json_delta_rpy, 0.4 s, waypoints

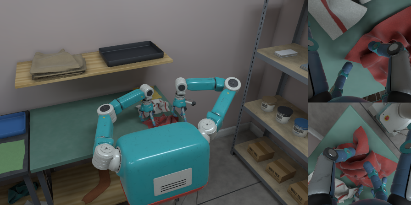R 353 -244 898, 0 1 -100, -2 100 1, 24, tips 0 -19 123, 94 0 111, 0 18 123, -92 0 112. L 472 -76 828, 0 -1 -100, 19 -98 1, 43, tips 0 28 123, 94 0 110, 0 -28 123, -92 0 112. Base. Camera -824 368 1858, 78 -30 -55, -35 -94 0

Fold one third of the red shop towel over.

{"right": {"thumb": {"thumb_x": 0.0, "thumb_y": -0.2, "thumb_z": -0.3}, "index": {"index_x": 3.0, "index_y": 0.0, "index_z": -3.0}, "middle": {"middle_x": 0.0, "middle_y": 0.3, "middle_z": 0.1}, "ring": {"ring_x": -3.4, "ring_y": 0.0, "ring_z": -3.5}}, "left": {"position": {"x": 0.0, "y": -0.7, "z": -14.7}, "rotation": {"roll": 0.0, "pitch": 0.0, "yaw": -0.1}, "grip": 0.32, "thumb": {"thumb_x": 0.0, "thumb_y": -0.9, "thumb_z": 0.0}, "index": {"index_x": 1.9, "index_y": 0.0, "index_z": -1.8}, "middle": {"middle_x": 0.0, "middle_y": 1.0, "middle_z": 0.0}, "ring": {"ring_x": -3.4, "ring_y": 0.0, "ring_z": -3.2}}}
